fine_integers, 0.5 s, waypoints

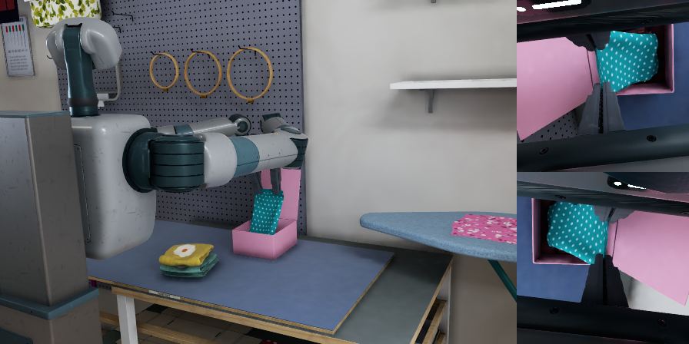R 846 -48 230, 27 11 -96, 96 -1 27, 2. L 846 27 226, 26 -11 -96, -96 -2 -26, 2. Base. Camera -724 -905 657, 84 50 -20, 50 -86 -4
84621,-4790,22982,21205,21247,4073,215,84573,2742,22575,-21327,21184,-4069,241,0,0,0

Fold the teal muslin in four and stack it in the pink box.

88119,-4837,21582,20705,20843,4822,0,88071,2695,21175,-20872,20748,-4837,11,0,27,0
